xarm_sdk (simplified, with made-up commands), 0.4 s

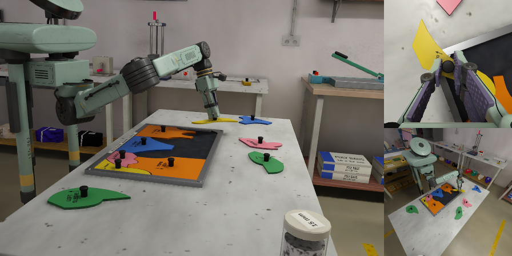R 703 226 90, 33 -8 -94, -24 -97 0, 18. Base. Camera 999 -1068 387, -28 92 -26, 95 30 4
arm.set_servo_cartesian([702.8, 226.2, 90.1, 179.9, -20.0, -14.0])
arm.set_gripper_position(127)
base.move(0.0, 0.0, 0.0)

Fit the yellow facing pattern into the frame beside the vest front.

arm.set_servo_cartesian([667.6, 218.9, 84.0, 179.9, -20.2, -45.5])
arm.set_gripper_position(109)
base.move(-0.1, 0.1, 0.0)
